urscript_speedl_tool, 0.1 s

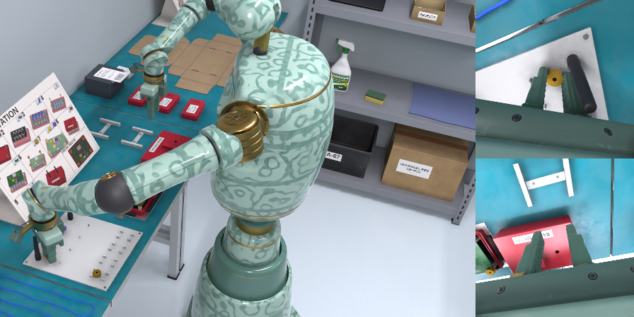R -183 1096 1646, 0 100 1, 31 -1 95, 32. L -398 1211 1072, 0 100 0, -63 0 78, 21. Base. Camera 1226, 6 61 79, 100 -10 0

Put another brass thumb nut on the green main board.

speedl(in_tool([0.000, 0.000, 0.000, 0.00, 0.00, 0.00]), a=5) # right
rq_move(181) # right
speedl(in_tool([-0.035, 0.014, -0.091, 0.00, 0.00, -0.26]), a=5) # left
rq_move(230) # left
set_base([0.000, 0.000, 0.00])
